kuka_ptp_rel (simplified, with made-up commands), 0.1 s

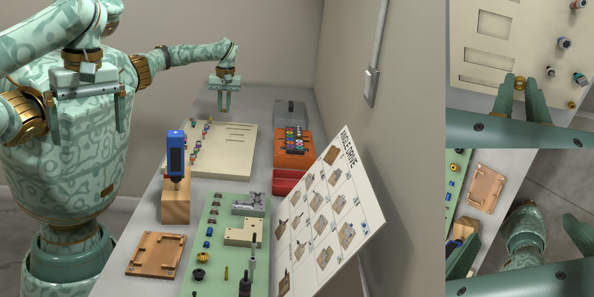R joints 154 64 -100 112 -117 151 -156, 378 -316 312, 1 0 -100, -53 -84 0, 110. L joints 117 109 -90 124 140 -129 -12, 307 501 103, 1 0 -100, -96 -29 -1, 16. Torso joints 225. Base. Camera 904 -939 631, -35 85 -40, 92 40 4

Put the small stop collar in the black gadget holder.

R: PTP_REL {A1 0.07, A2 0.05, A3 0.01, A4 0.07, A5 0.00, A6 0.05, A7 -0.01}
L: PTP_REL {A1 -0.67, A2 -3.58, A3 -0.10, A4 -3.24, A5 -0.96, A6 1.31, A7 -0.52}
L: GRIP(0.4)
